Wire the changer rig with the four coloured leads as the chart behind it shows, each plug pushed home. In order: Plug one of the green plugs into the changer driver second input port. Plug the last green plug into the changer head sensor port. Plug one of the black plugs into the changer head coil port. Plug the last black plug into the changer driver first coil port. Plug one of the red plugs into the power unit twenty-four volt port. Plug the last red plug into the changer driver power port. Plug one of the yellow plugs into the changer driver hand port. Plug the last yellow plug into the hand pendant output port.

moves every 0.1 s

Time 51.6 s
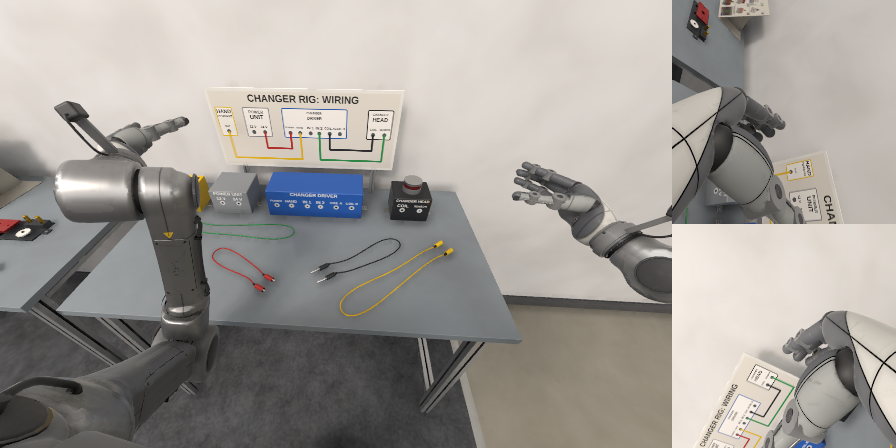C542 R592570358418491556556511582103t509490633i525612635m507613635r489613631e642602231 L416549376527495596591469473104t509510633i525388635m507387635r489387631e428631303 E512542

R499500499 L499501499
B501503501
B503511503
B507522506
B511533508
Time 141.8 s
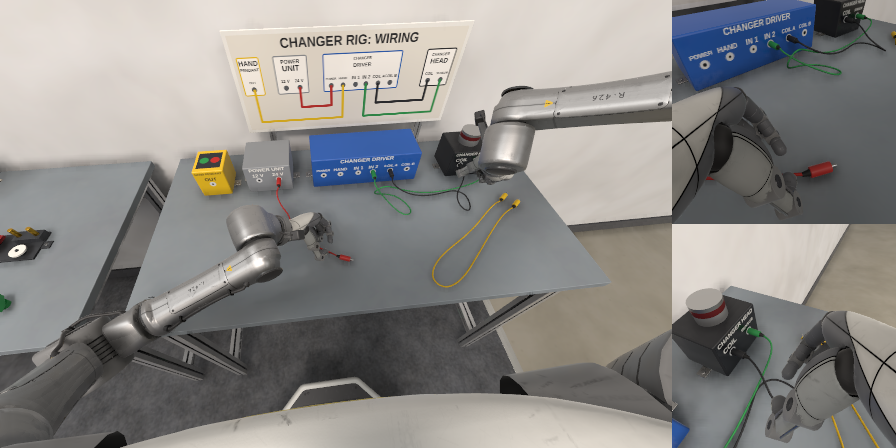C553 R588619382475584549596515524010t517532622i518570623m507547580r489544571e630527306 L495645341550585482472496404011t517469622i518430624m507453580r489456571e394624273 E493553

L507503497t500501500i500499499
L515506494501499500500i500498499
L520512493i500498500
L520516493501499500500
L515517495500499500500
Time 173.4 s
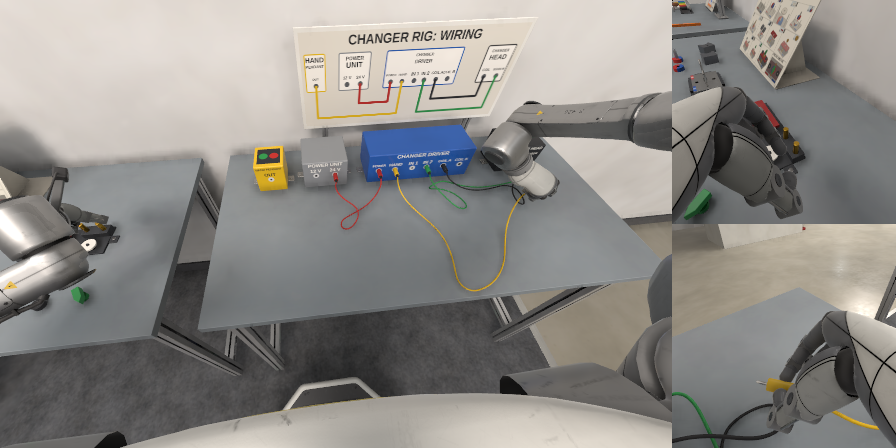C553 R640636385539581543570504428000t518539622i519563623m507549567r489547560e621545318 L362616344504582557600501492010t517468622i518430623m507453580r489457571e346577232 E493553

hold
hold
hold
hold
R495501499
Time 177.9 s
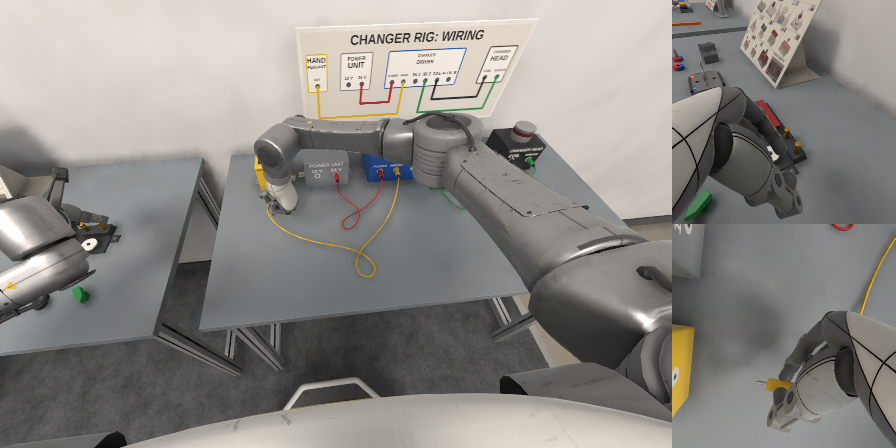C553 R453643376432569524563572472000t518540622i520563623m507549568r489546560e546570340 L363617344505582557600500492010t517468622i518430623m507453580r489457571e348577232 E493553

Rt502511496i499490495m500500499
R502500500i497490495
Rm500500501r500500501
hold
hold
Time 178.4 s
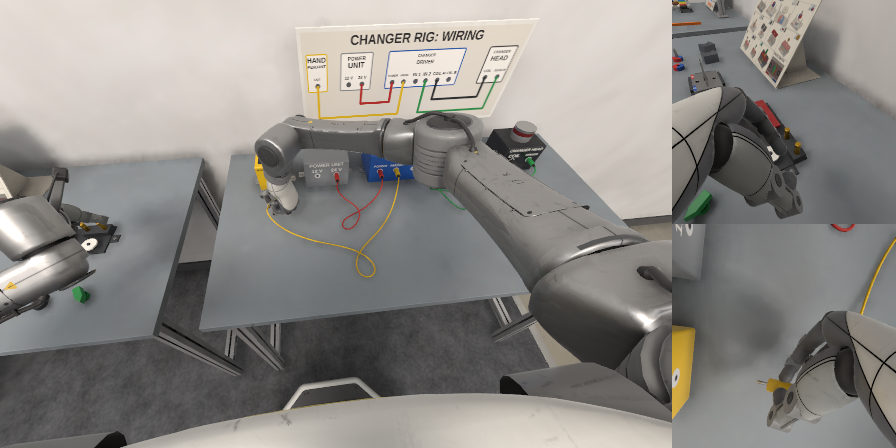C553 R453643376432569524563572472000t518540622i520563623m507549567r489547560e546570340 L363617344505582557600500492010t517468622i518430623m507453580r489457571e348577232 E493553

R502500507500496501500
R502500515500492502500
R502500518500490502500
R502500518501490502500t503514494i502487494r500499500
R501500518501491503500t503517493i502485492
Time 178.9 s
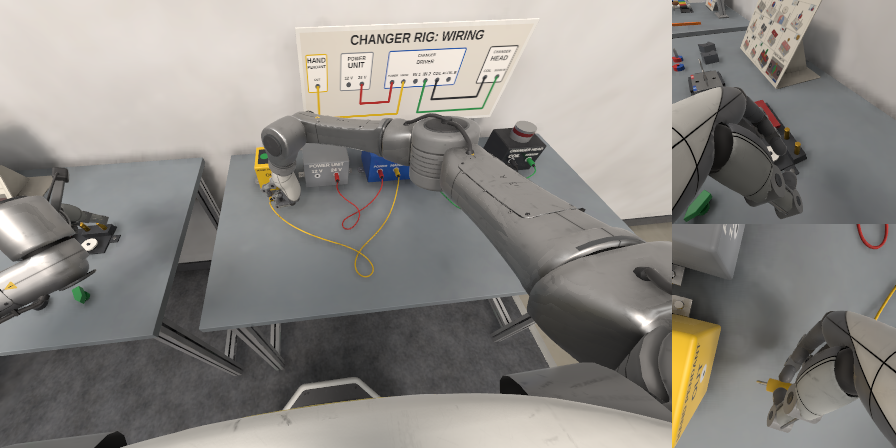C553 R453643383428567515565574481000t518540622i520563623m507549567r489547560e545571340 L363617344505582557600500492010t517468622i518430623m507453580r489457571e348577232 E493553

R501500517501491503500t503514494i502487494
R500499517501492502500t502512495i502489495
R500499517501493502500
R500500513501496501500i502488494
R500500509t503515493i503486492
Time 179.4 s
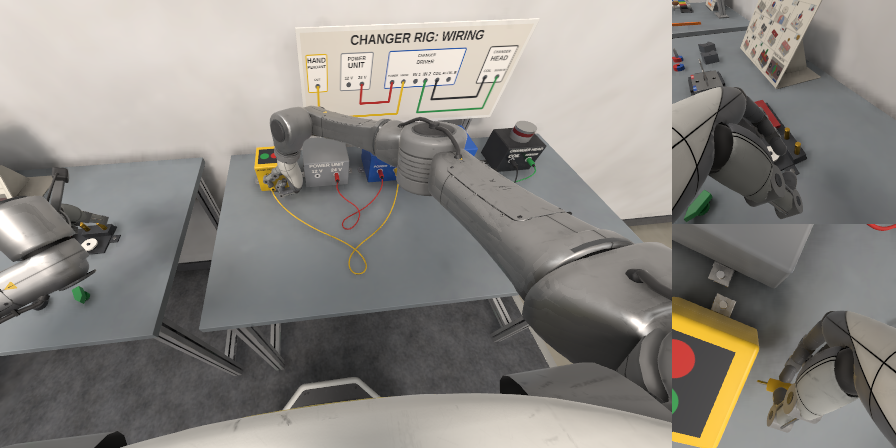C553 R453643392424565505564576490000t518540622i519563623m507549567r489546560e540572338 L363617343505582557600500492010t517468622i518430623m507453580r489457571e348577232 E493553

R500499504i502487493
Rt502511495i501490495
hold
hold
hold
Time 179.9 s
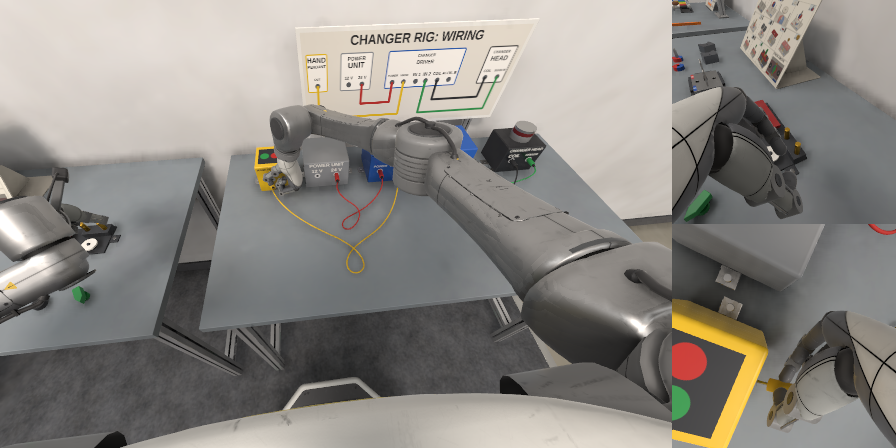C553 R453642393424565505564576490000t518540622i520563623m507549567r489546560e538572338 L363617344505582557600500492010t517468622i518430623m507453580r489457571e348577232 E493553

R501501501498502500500
R500501504497503500500
R499501508498502500500
R500501509
R501500506t503512495i502488494
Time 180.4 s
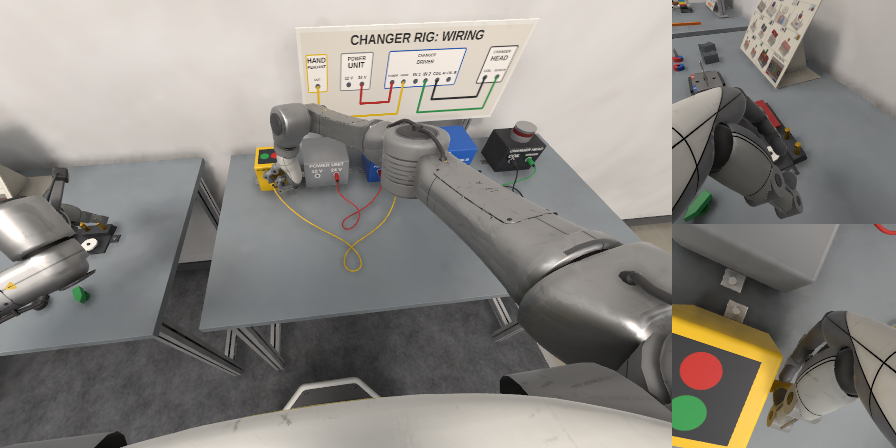C553 R452643396424565505564575486000t518540622i520563623m507549567r489546560e532572337 L363617344505582557600500492010t517468622i518430623m507453580r489457571e348577232 E493553

Rt503515494i502485493
Rt503514494i502486493
Rt503512495i502488494
Rt503511495i502489494
Rt503512495i502488494
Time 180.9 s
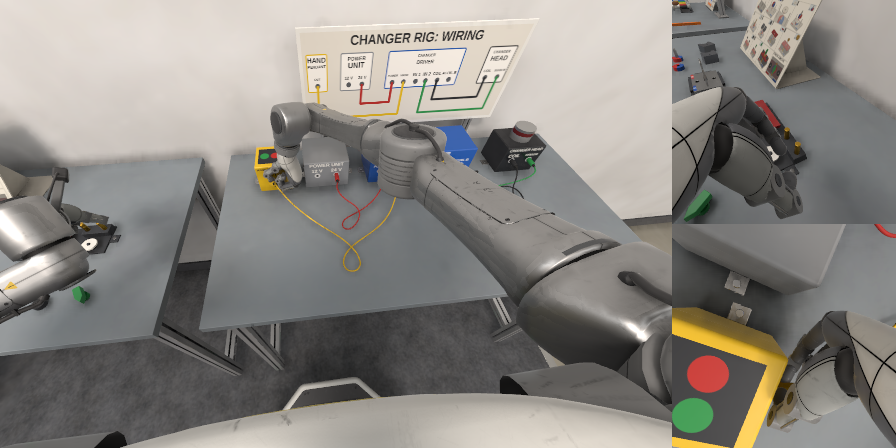C553 R452643397424565505564575486000t518540622i519563623m507549567r489546560e531572336 L363617344505582557600500492010t517468622i518430623m507453580r489457571e348577232 E493553

hold
R501500498t503511496i502489495
R502500493t503513494i502487493
R503500486t502511495i501489494
R504500479501499495500
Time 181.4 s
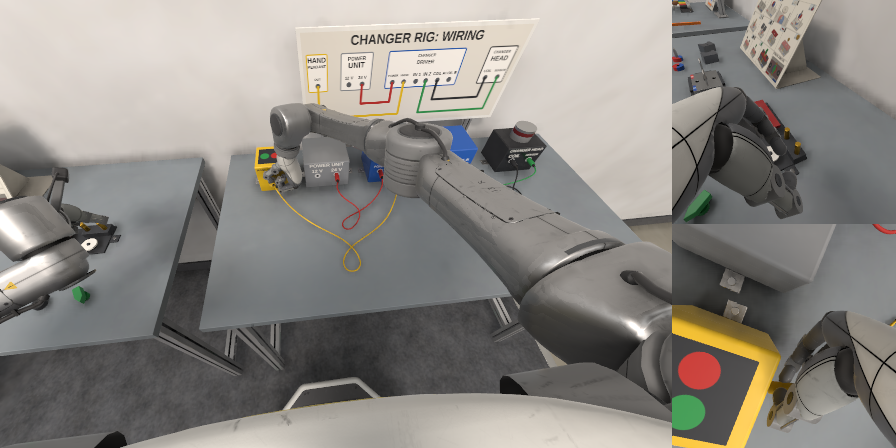C553 R452643395424565506564576486000t518540622i519563623m507549567r489546560e535572337 L363617344505582557600500492010t517468622i518430623m507453580r489457571e348577232 E493553

R504500476501498490500t503512495i502488494
R502499477502497486500t503515494i503486493
R502499479504496483500t503518492i503483491
R502499480504496481500t504521490i504481489
R502500480504496481500t504523488i501478486
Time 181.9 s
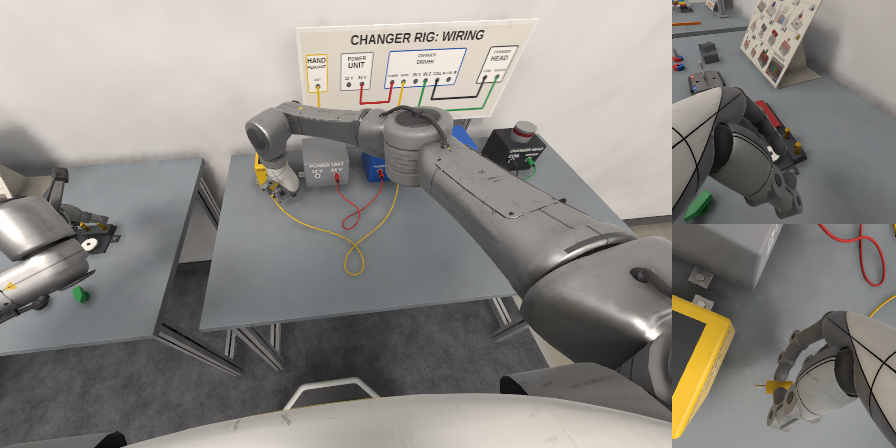C553 R454643384443582507581558493000t518540622i525562623m507549567r489546560e532566338 L363617344505582557600500492010t517468622i518430623m507453580r489457571e348577232 E493553

R502500480505496482500t504525487i499476484
R502501480506496482500t505525487i504476484
R502502480506496482500t505525487
R501503481507496482500
R501505481507496482500
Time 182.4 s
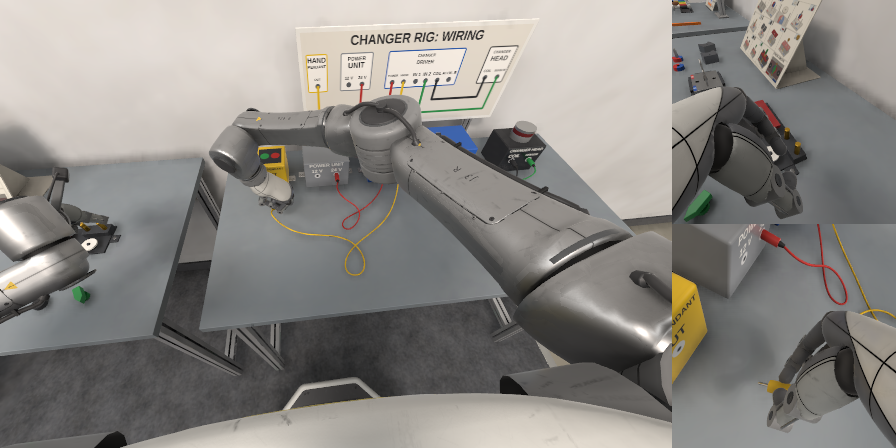C553 R456644375470595513595529505000t518540622i519562623m507549567r489546560e519561335 L363617344505582557600500492010t517468622i518430623m507453580r489457571e348577232 E493553

R501506481507496482500
R502510481507496485500
R502514482507497488500e480515485
R502516486504498492500t504522489i504480488e486519488
R502517491t504521490i504481489e492517491
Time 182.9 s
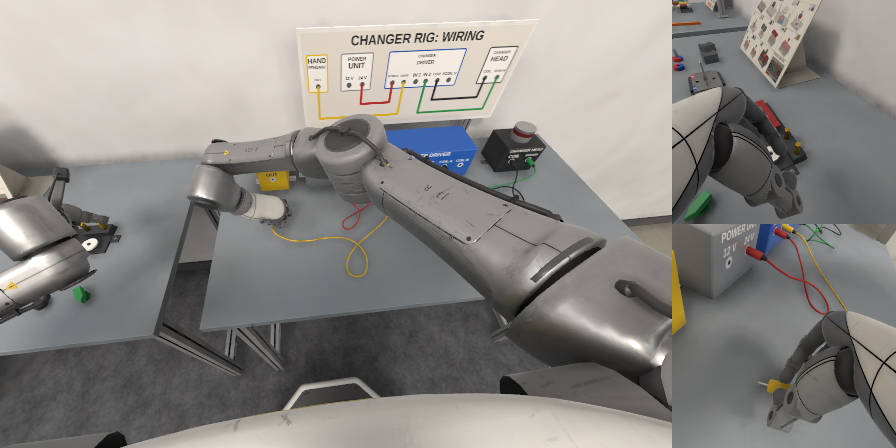C553 R457650367492597523599505512000t518540622i519562623m507549567r489546560e509566328 L363617344505582557600500492010t517468622i518430623m507453580r489457571e349577233 E493553

R502513495t504517492i503485491r500501500e496513495
R501509497t503511495i502490495m500500499r500501499e498510495
R501505498t501505498i501496498
Rt500500501i500500501m500500501r500499500
Rt500499500i500501500m500500501
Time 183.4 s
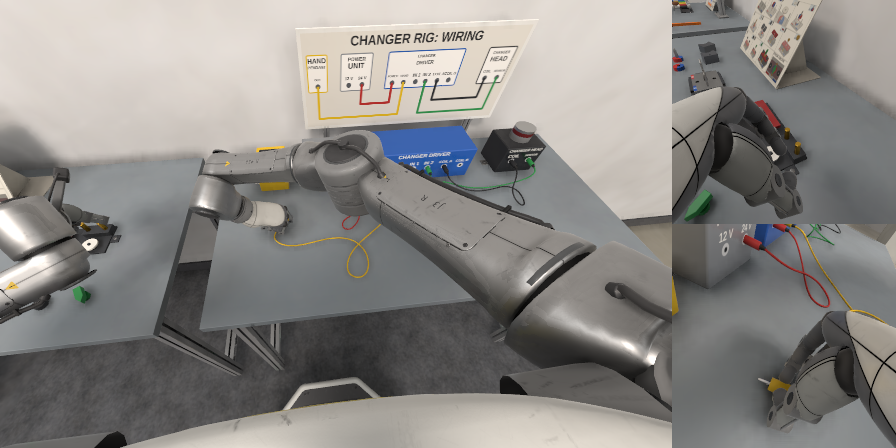C553 R457654365493597523599504512000t518539623i519563623m507549567r489547559e508570327 L363617344505582557600500492010t517468622i518430623m507453580r489457571e348577233 E493553

Rt500499500
Rt500499500i500501500
Rt499497500i499503500
Rt499493500i499507501m500499502r500499503
Rt499492499i499507500m500498507r500499506
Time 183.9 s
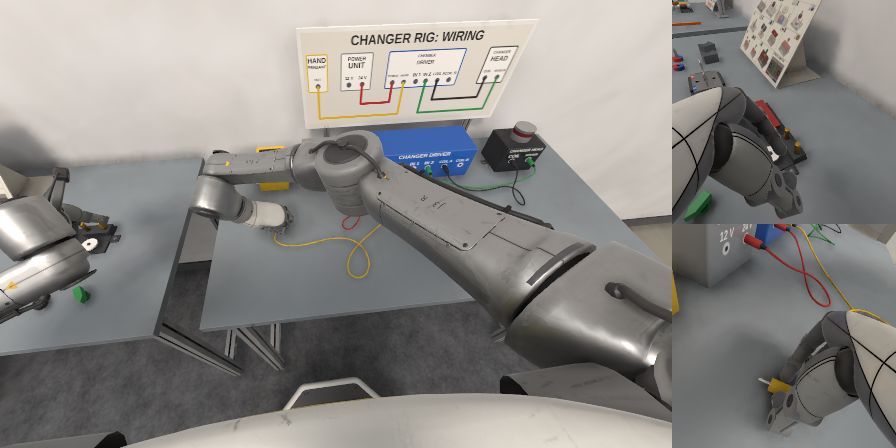C553 R457655365493597523599504512006t517535622i518567623m507549568r489546560e508570327 L363617344505582557600500492010t517468622i518430623m507453580r489457571e349577233 E493553

Rt499496500i499503500m500498508r500499506
Rt500499500m500499508r500499506
Ri500499500m500500505r500499505
Rm500501504r500499504
Rr500499503
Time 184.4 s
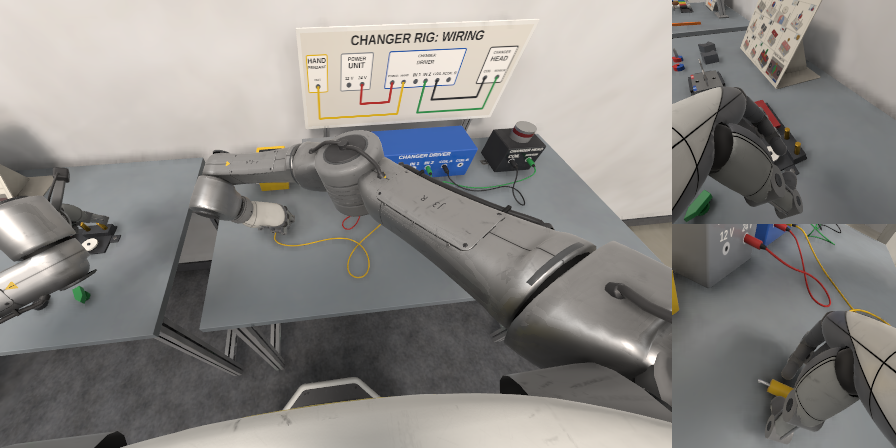C553 R457655365493597523599504512011t516531622i518570623m507547579r489544570e508570327 L363617344505582557600500492010t517468622i518430623m507453580r489457571e349577233 E493553

hold
Rt500499500i500501500
R501500499504500501500
R502499498509500501500i500501500
R502499497512500501500e503504501
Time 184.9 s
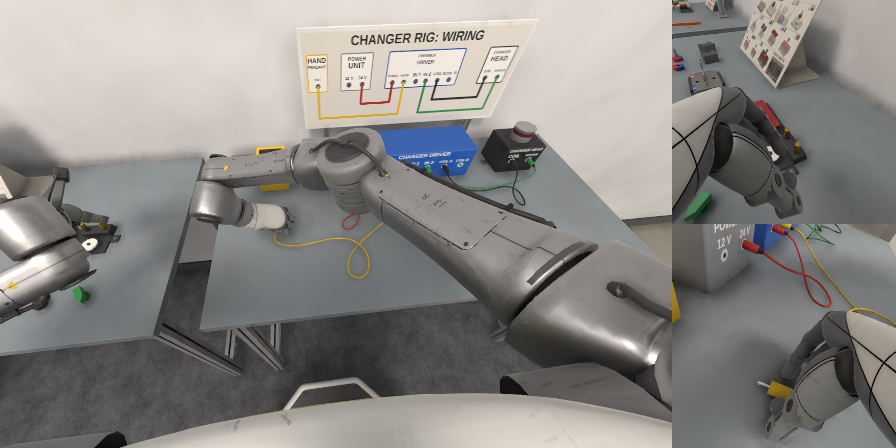C553 R457654365492596529599504513012t516530622i518571624m507547580r489543571e509570327 L363617344505582557600500492010t517468622i518430623m507453580r489457571e349577233 E493553

R501500496513499502500e505509501
R500502496514499502500e504511499
R500504497515500502500e501508497
R501504497512500502500e498508497
R501503498509500501500e500506497
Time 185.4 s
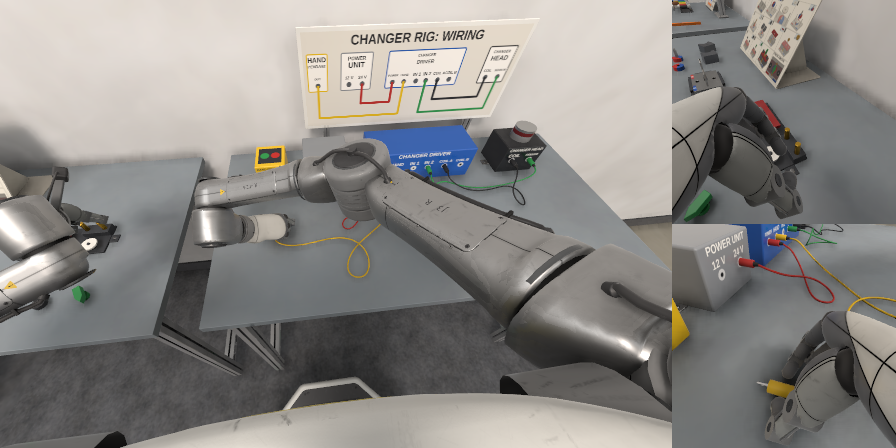C553 R457654365488585552599504515013t516530622i518571624m507547580r489543571e512574327 L363617344505582557600500492010t517468622i518430623m507453580r489457571e349577233 E493553

R501503498505500501500
R501504499503500500500e501506497
Re500506497
hold
Ri499501501
Rt500501500
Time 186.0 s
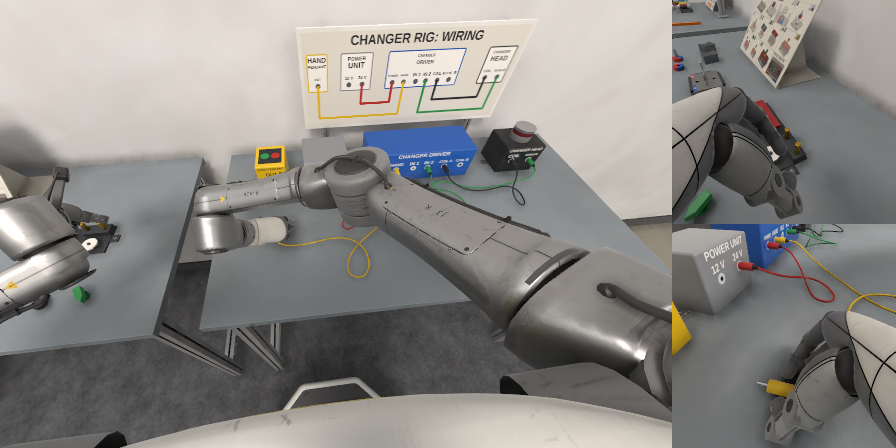C553 R457655365488583555599504515012t516530622i518571623m507547580r489543571e512577327 L363617344505582557600500492010t517468622i518430623m507453580r489457571e348577233 E493553

Rt501504500i500497501
Rt501505500
Rt501505500i501496501
Rt501505500i501496500
Rt501505500i500496500
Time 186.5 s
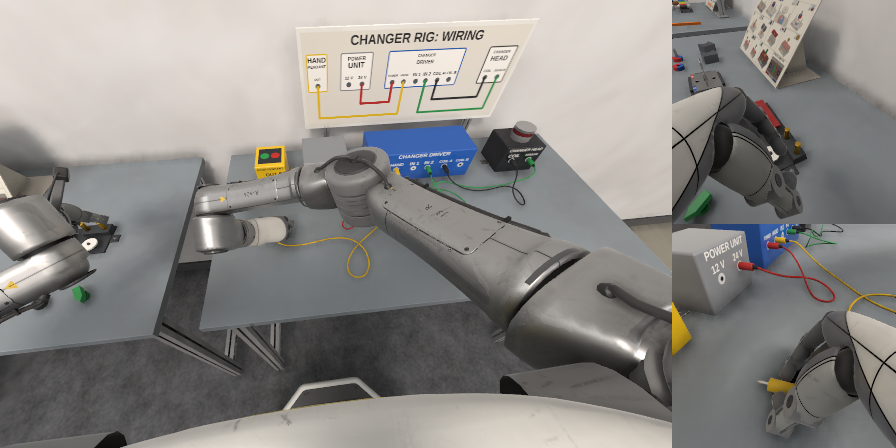C553 R457655365488583555599504515004t517536622i519566623m507547580r489543571e512577327 L363617344505582557600500492010t517468622i518430623m507453580r489457571e348577233 E493553

Rt501504500i500496500
Rt500502499i500498499
Rt501512495i502488494m500500498r500501498
Rt502522490i504480488m500500496r500500497
Rt502521491r500500497
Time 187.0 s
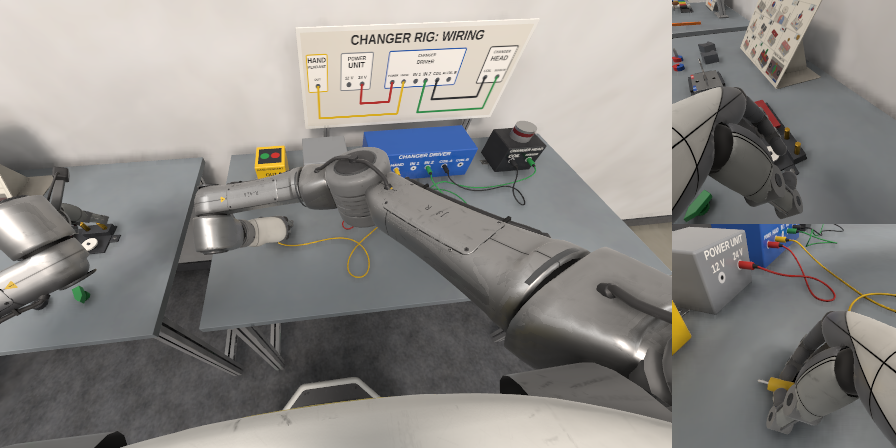C553 R457655365488583555599504515000t518540621i519563622m507548577r489544569e512577326 L363617344505582557600500492010t517468622i518430623m507453580r489457571e349577233 E493553

Rt501514495i503487494m500500497r500500497
Rt501511496i502490496m500500497r500500497
Rt500511496m500500497r500500497
Rt500510497i500491496m500500497r500501497
Rt500512496i501489495m500500497r500501497
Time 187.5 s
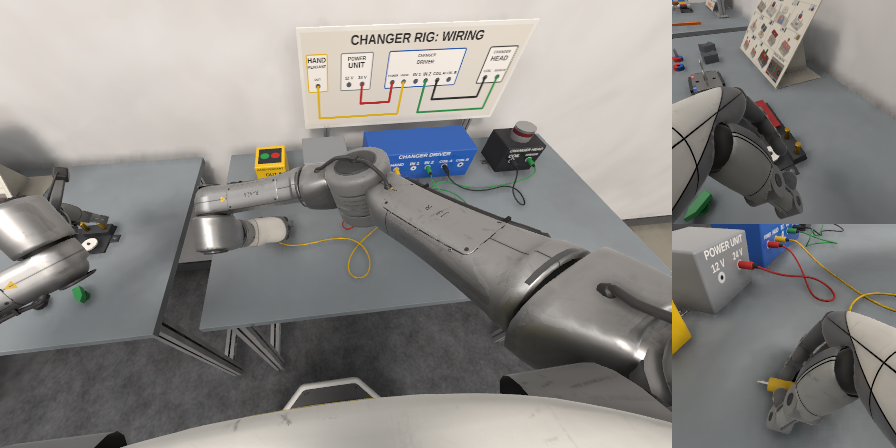C553 R457655365488583555599504515000t518539621i519563622m507548572r489544564e512577326 L363617344505582557600500492010t517468622i518430623m507453580r489457571e349577233 E493553

R501497499t501515494i502485493m500500497r500501497
R501491500t501518492i503483491m500500497r500501497
R501484503500500502500t501514494i503487493m500500497
R501480506499500505500t501510496i501491495m500501497r500501498
R500480512498501510500t500510496r500502499
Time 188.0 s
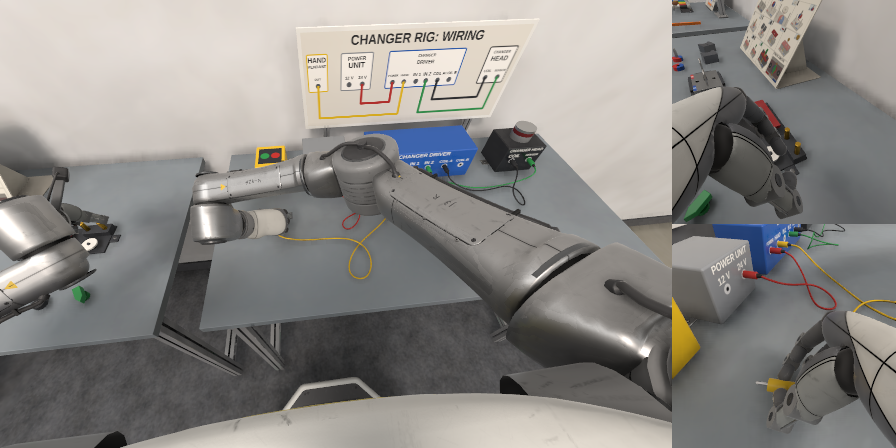C553 R457649367486583554599507515000t518539621i521563623m507548568r489546561e515573329 L363617344505582557600500492010t517468622i518430623m507453580r489457571e349577233 E493553

R499482518497502514500t501510497r500501499
R499487523497503517500t501510496
R498492525497503518500t501513495i502488494
R498497526497502518500t501516494i502485493m500500501
R498500527498502518500t502518492i503483491
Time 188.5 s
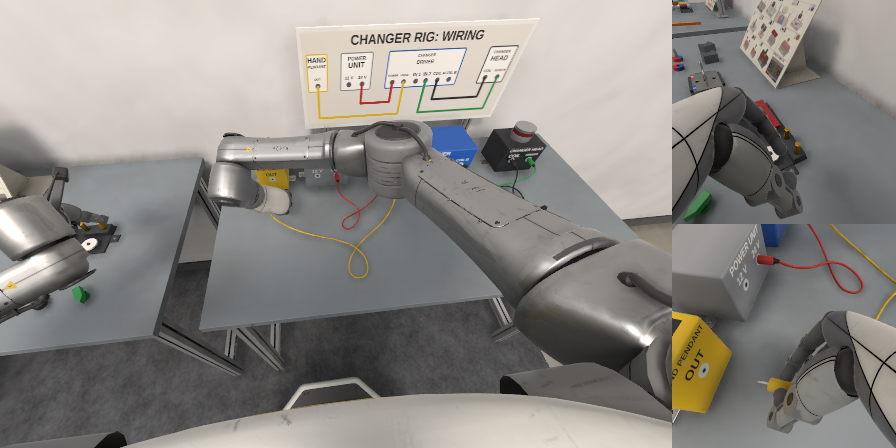C553 R454643379465578551593536509000t518539621i519563622m507549567r489547560e526570335 L363617344505582557600500492010t517468622i518430623m507453580r489457571e348577233 E493553

R499502525499502517500t502521491i504481489
R500503522499502514500t502523489i504479487
R500505517499501510500t502524488i505478486
R500504513500500507500t503525488i505476486
R500503508500500504500t502525488
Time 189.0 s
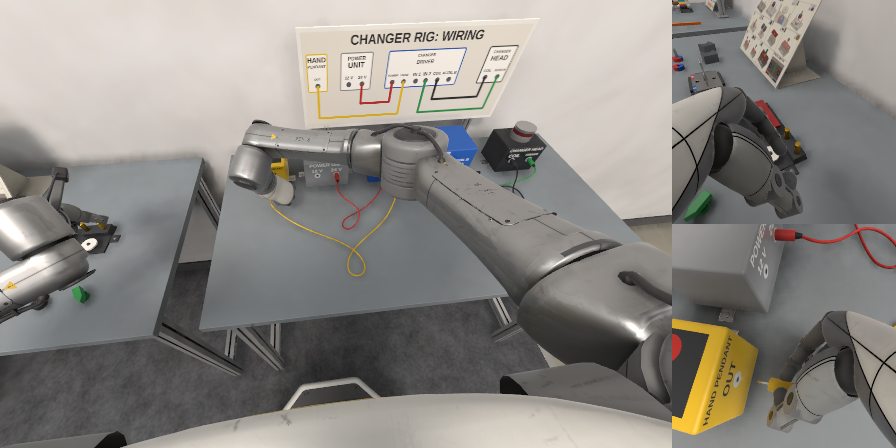C553 R453644390449570551583556505000t518540621i519562622m507549568r489547560e533573337 L363617344505582557600500492010t517468622i518430623m507453580r489457571e348577232 E493553

Rt502524489i504478487
Rt502519492i504483491m500500499
Rt501514495i502488494m500501498r500501499
Rt501511496i502490496
Rt501511496i502490495m499500500r500500501
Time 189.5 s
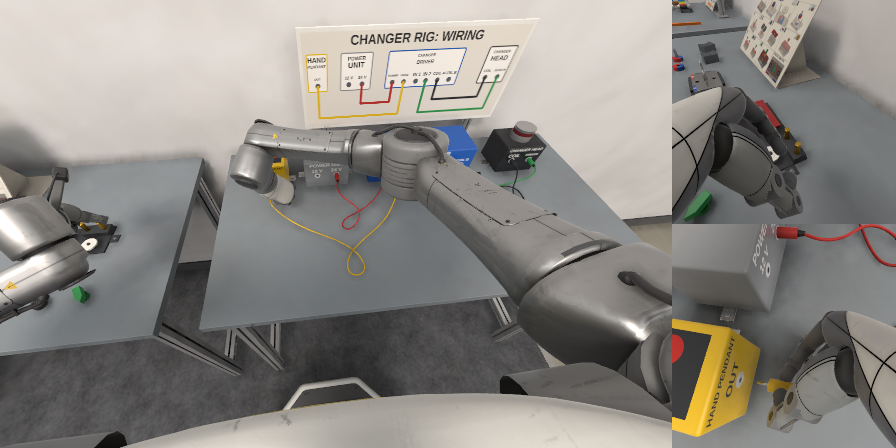C553 R453644391449569551582557505001t518540622i519563623m507550566r489547559e533573337 L363617344505582557600500492010t517468622i518430623m507453580r489457571e348577232 E493553

R501500501t501512496m500499501
R500499505501499500500t500512495i502489494
R499498508501498500500t500512495
R500499507t500512495
R500499507t500511496
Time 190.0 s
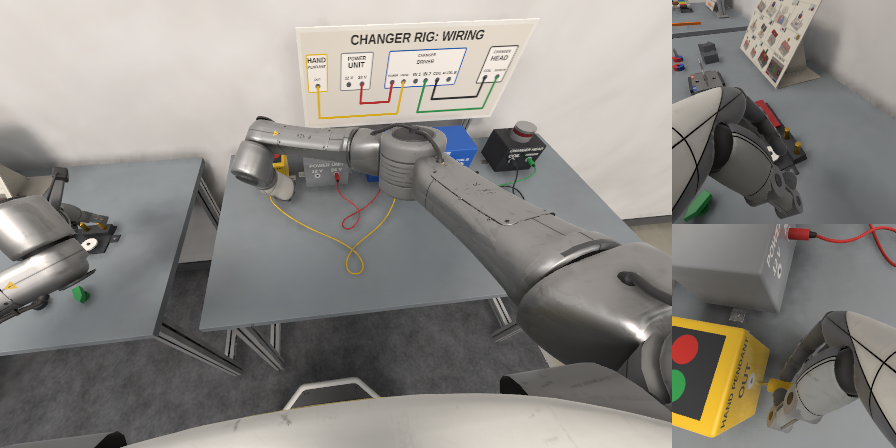C553 R452644394448569550582556507000t518540622i519563623m507548567r489547560e532573336 L363617344505582557600500492010t517468622i518430623m507453580r489457571e348577232 E493553

R500500509t500511496
R500500509t500511496
R501500505t500511495
Rt501514494i503487493
Rt501517493i503484492
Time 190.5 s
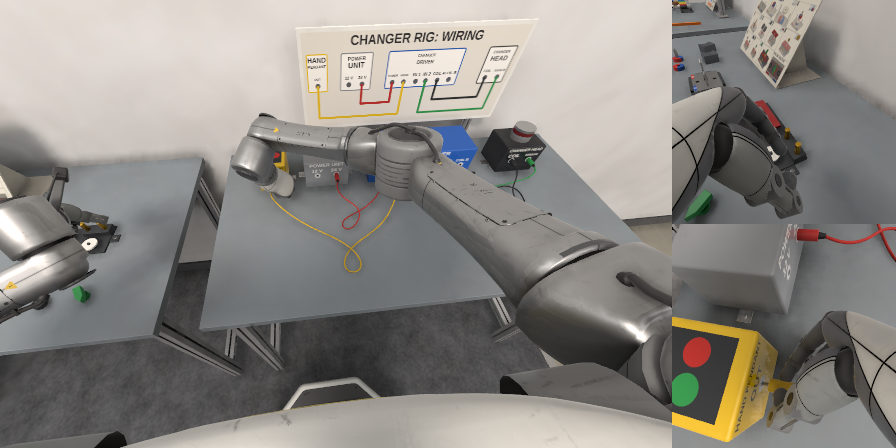C553 R452644397448569550582556507000t518540621i520563623m507548567r489547560e530573336 L363617344505582557600500492010t517468622i518430623m507453580r489457571e348577233 E493553

Rt501520492i503482490
Rt502522490i504479488
R500500503t502524489i504477486
R500500505t502525488i503476485
R500500508t502525487
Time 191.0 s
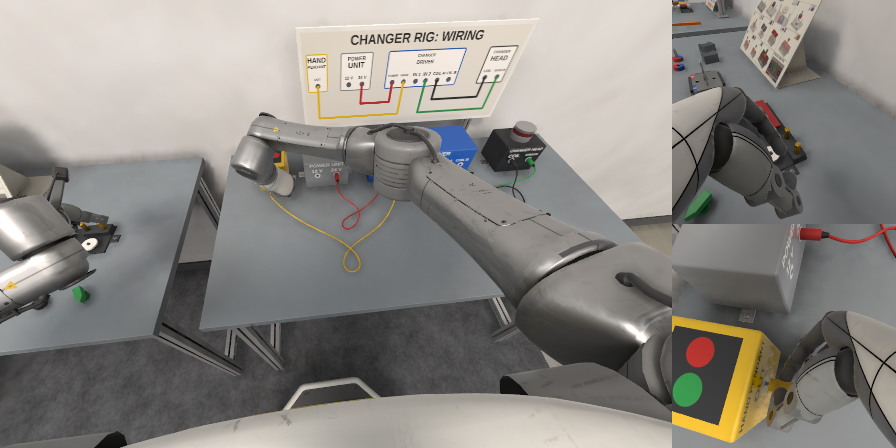C553 R451644398448569550582556507000t518540622i519562622m507548567r489547560e530573336 L363617344505582557600500492010t517468622i518430623m507453580r489457571e348577233 E493553

R500500511t502525487
R500501511t502525488
Rt502525488
Rt503525488i505477486
Rt503525488
Rt503525488
R501500504t503525488
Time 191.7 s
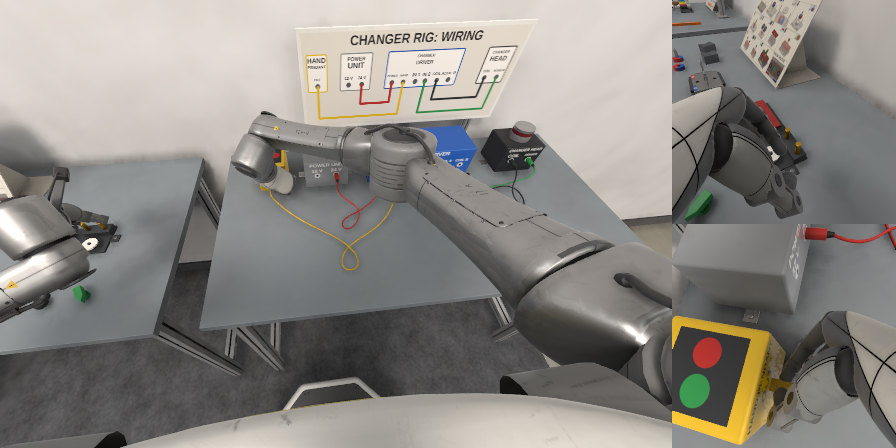C553 R451644400448569550582556507000t518540621i519562622m507548567r489547560e528573336 L363617344505582557600500492010t517468622i518430623m507453580r489457571e348577234 E493553

R502500502t502522491i504480489
R502500501t501509497i502491496
Rt500500499i500499500
R501500502t500499500i500501500
hold
